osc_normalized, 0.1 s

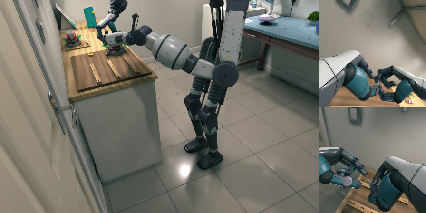R 563 -217 1015, 4 36 -93, 100 3 6, 0, tips 25 48 133, 28 67 135, 9 55 81. L 559 -164 1048, 1 -95 -30, -100 -2 2, 11, tips 22 -36 153, 23 -81 155, 9 -55 93. Base. Camera 791 1078 1398, -31 -77 -56, -91 41 -7

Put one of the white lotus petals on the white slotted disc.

[0.000, 0.000, 0.000, 0.000, 0.000, 0.000, 1.00, 0.000, 0.000, 0.000, 0.000, 0.000, 0.000, 0.000, 0.000, 0.000, 0.000, -0.031, -0.008, 0.000, 0.000, 0.000, 0.82, 0.000, 0.000, 0.000, 0.000, 0.000, 0.000, 0.000, 0.000, 0.000, 0.000, 0.000, 0.000]
